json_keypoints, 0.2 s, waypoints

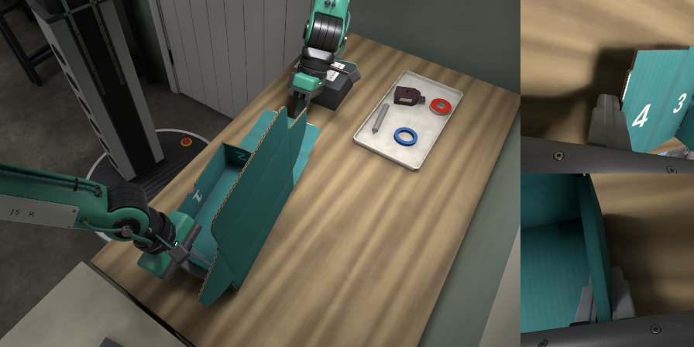R 633 -170 806, 38 28 -88, 33 -93 -16, 9. L 507 219 834, 15 -45 -88, 30 -83 48, 0. Base. Camera 923 -278 1502, -44 40 -81, 68 74 -1
{"right": {"points": [586.8, -204.4, 911.4, 628.2, -156.7, 808.4, 637.6, -183.8, 803.7]}, "left": {"points": [489.6, 273.0, 939.2, 510.4, 210.5, 838.4, 504.4, 227.0, 828.9]}, "base": [0.0, 0.0, 0.000]}

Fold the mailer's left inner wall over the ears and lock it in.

{"right": {"points": [582.5, -193.7, 905.9, 628.8, -159.8, 800.0, 635.5, -178.6, 798.9]}, "left": {"points": [507.2, 221.4, 990.9, 524.8, 169.5, 883.7, 518.6, 186.9, 876.1]}, "base": [-0.1, 0.0, 0.000]}
